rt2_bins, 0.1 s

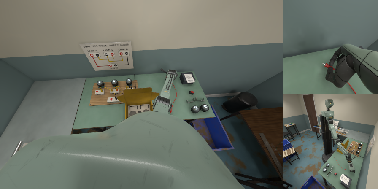R 839 -47 27, 10 19 -98, 89 -46 0, 0, tips 23 41 128, 26 64 131, 8 54 77, -13 50 69. Base. Camera 94 20 850, 48 15 -86, 31 -95 0

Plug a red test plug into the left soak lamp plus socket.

0 123 127 134 125 128 130 255 128 128 128 128 128 128 128 128 128 128 128 128 128 128 128
